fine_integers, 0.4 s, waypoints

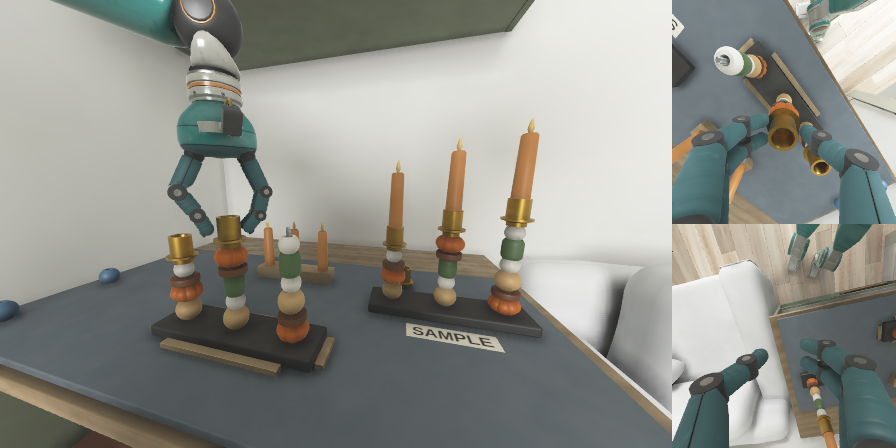R 391 -70 294, 1 -1 -100, -36 93 -1, 34, tips 0 -26 146, 12 25 147, -12 25 147. L 274 386 188, 0 0 -100, -98 19 0, 34, tips 0 26 145, 12 -25 147, -12 -25 146. Base. Head 46 11. Camera 170 67 245, 68 70 -19, 72 -70 0
39114,-6989,29411,-5788,30818,-136,3412,0,-2617,14585,1151,2497,14676,-1152,2513,14650,27394,38633,18834,19998,-24169,21,3368,0,2604,14549,1152,-2465,14681,-1151,-2483,14636,0,0,0,8002,1931

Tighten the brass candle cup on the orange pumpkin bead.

39125,-6967,29421,-5789,30817,-136,3393,0,-2558,14540,1151,2486,14682,-1152,2526,14646,27309,38437,18825,28038,-14073,-26,3397,0,2615,14545,1152,-2480,14682,-1152,-2538,14630,1,1,0,8000,1932
